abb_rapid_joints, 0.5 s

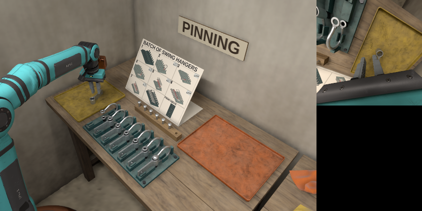R joints -39 6 99 0 75 -10, 564 407 105, 0 0 -100, -75 66 0, 20. Base. Camera 258 -609 900, 42 62 -66, 83 -56 0
MoveAbsJ [-39.0,5.6,99.2,-0.1,75.0,-9.9], vmax, fine, tool0;
g_MoveTo 20.4;
Set_base [0.0,0.0,0.0];

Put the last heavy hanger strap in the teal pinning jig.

MoveAbsJ [-42.0,10.7,96.0,-0.1,72.7,11.1], vmax, fine, tool0;
